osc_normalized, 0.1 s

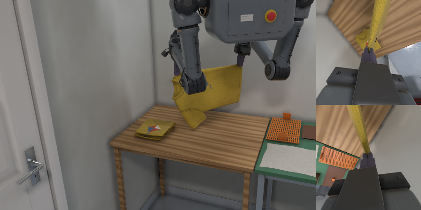R 477 -194 369, 24 3 -97, 96 14 24, 3. L 421 196 369, 24 4 -97, -96 -14 -25, 3. Base. Camera -1257 581 841, 92 -15 -36, -18 -98 -5

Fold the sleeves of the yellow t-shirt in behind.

[0.000, 0.000, 0.000, 0.000, 0.000, 0.000, 0.97, 0.000, 0.000, 0.000, 0.000, 0.000, 0.000, 0.96, -0.010, -0.014, 0.015]
